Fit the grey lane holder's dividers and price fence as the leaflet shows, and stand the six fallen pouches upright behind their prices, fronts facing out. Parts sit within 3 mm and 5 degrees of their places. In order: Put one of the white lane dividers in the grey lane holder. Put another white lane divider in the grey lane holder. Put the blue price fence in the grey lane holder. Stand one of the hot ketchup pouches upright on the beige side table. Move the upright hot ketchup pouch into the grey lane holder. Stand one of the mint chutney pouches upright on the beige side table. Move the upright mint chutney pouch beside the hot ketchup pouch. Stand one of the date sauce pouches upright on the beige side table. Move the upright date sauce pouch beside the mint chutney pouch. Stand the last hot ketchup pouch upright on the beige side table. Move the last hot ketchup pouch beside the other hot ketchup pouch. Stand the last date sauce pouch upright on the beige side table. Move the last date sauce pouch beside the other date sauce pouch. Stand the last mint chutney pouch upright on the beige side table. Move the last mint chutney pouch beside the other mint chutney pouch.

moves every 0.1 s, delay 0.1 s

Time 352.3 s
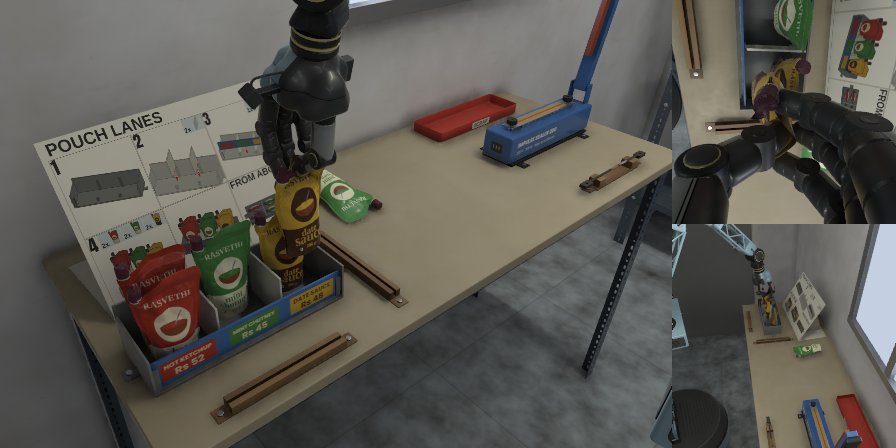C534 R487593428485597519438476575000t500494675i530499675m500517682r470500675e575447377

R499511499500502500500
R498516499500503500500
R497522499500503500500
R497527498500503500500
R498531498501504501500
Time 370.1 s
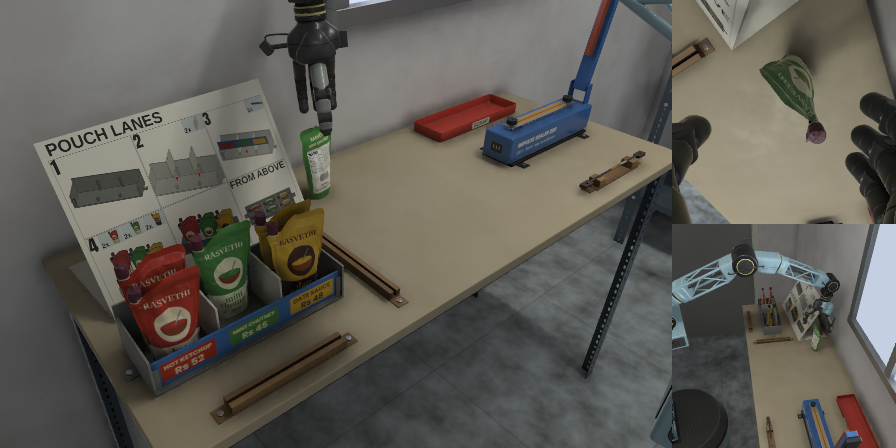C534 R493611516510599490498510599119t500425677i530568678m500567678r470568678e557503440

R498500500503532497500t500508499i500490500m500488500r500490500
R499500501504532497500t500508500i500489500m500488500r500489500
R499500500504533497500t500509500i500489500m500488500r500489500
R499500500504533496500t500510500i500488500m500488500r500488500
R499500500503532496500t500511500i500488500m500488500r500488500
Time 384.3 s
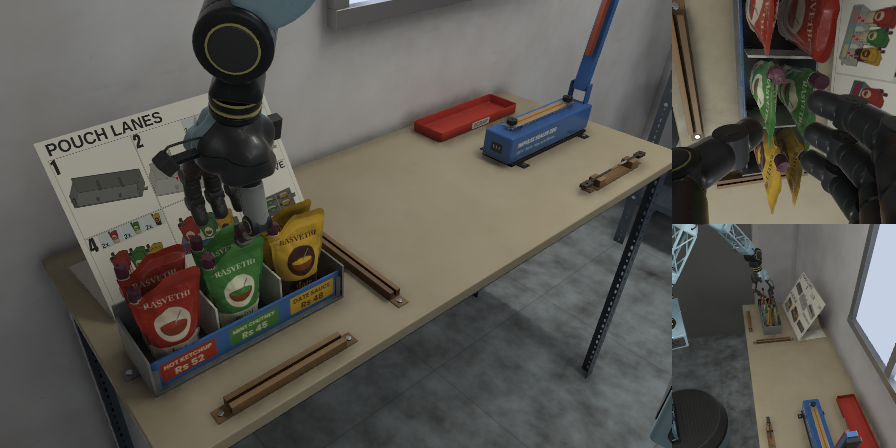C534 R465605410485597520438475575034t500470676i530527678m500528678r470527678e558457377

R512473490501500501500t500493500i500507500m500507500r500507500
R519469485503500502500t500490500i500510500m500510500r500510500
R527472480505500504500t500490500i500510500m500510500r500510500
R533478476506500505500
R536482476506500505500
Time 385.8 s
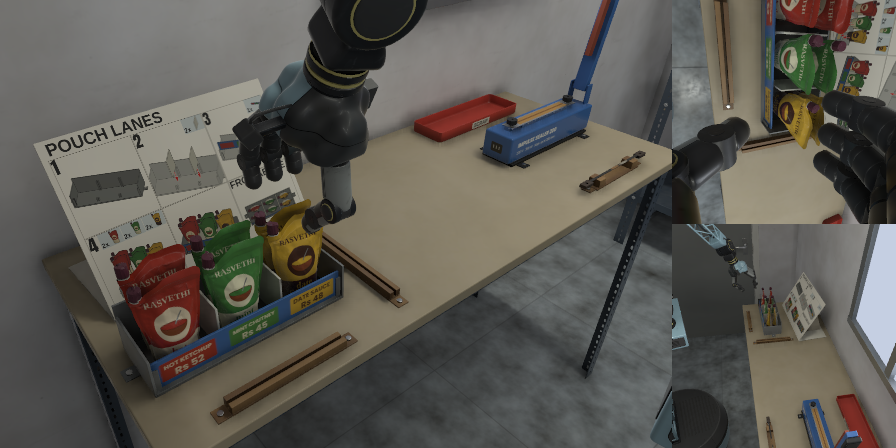C534 R488585394474591532442459570059t500458676i530540678m500540678r470540678e588440357

hold
hold
hold
hold
hold
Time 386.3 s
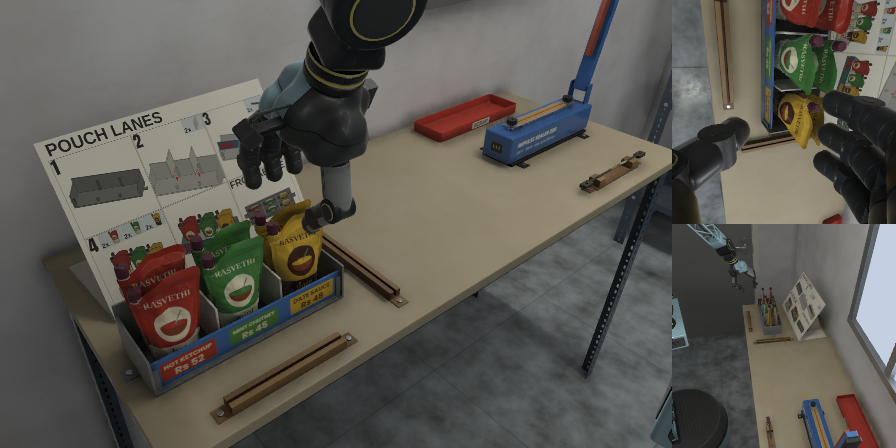C534 R488585394474591532442459570059t500458676i530540678m500540678r470540678e588440357

done
